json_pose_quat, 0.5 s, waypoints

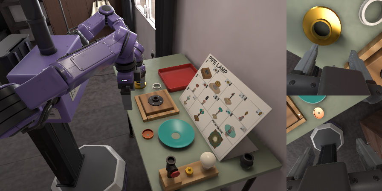R 388 -171 1070, 0 0 -100, 0 -100 0, 94. L 372 252 818, 0 0 -100, 72 -69 0, 70. Base. Camera 491 -720 1545, -7 76 -65, 100 5 -5
{"right": {"position": [0.388, -0.171, 1.070], "rotation": [0.001, -1.000, -0.001, -0.001], "gripper": 0.094}, "left": {"position": [0.372, 0.252, 0.818], "rotation": [0.000, 0.919, 0.393, -0.003], "gripper": 0.070}, "base": [0.000, 0.000, 0.000]}

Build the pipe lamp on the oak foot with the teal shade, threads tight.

{"left": {"position": [0.372, 0.271, 0.825], "rotation": [0.001, 0.888, 0.460, -0.002]}}
